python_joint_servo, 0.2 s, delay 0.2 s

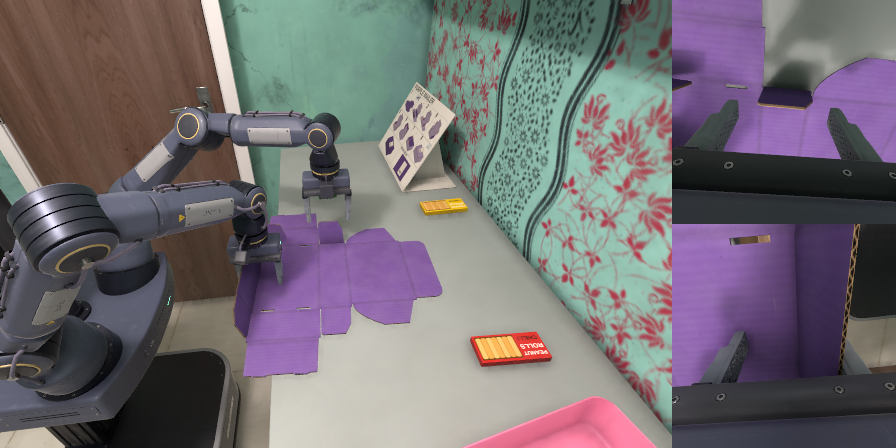R joints -9 41 29 92 -38 68 -34, 454 -24 815, 0 0 -100, -100 4 0, 73. L joints -11 55 15 40 -31 93 -71, 626 106 891, 0 0 -100, 100 -4 0, 88. Torso joints 353. Base. Camera 588 -649 1402, 6 81 -58, 99 -11 -4
right.servo_j([-0.154, 0.716, 0.502, 1.610, -0.667, 1.190, -0.602])
right.gripper.move(0.073)
left.servo_j([-0.188, 0.968, 0.269, 0.703, -0.548, 1.616, -1.245])
left.gripper.move(0.088)
torso.move(0.353)
base.move(0.000, 0.000, 0.000)

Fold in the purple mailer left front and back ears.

right.servo_j([-0.144, 0.764, 0.495, 1.549, -0.653, 1.220, -0.637])
right.gripper.move(0.056)
left.servo_j([-0.189, 0.969, 0.268, 0.698, -0.547, 1.618, -1.245])
torso.move(0.352)
